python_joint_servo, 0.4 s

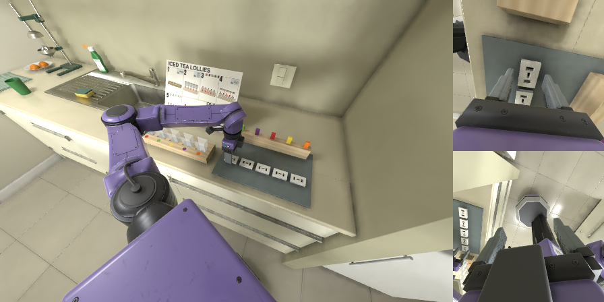R joints 150 63 74 120 79 140 -139, 327 -233 319, 0 0 -100, -57 -82 0, 94. L joints 87 84 90 124 55 107 120, 403 339 46, 0 0 -100, 91 41 0, 56. Torso joints 751. Head 46 50. Camera 103 56 563, 44 47 -77, 72 -69 0
right.servo_j([2.615, 1.100, 1.295, 2.089, 1.371, 2.451, -2.425])
right.gripper.move(0.094)
left.servo_j([1.526, 1.474, 1.579, 2.170, 0.955, 1.868, 2.098])
left.gripper.move(0.056)
torso.move(0.751)
head.move(0.809, 0.872)

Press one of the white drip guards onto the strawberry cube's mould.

left.servo_j([1.493, 1.471, 1.547, 2.169, 0.949, 1.796, 2.137])
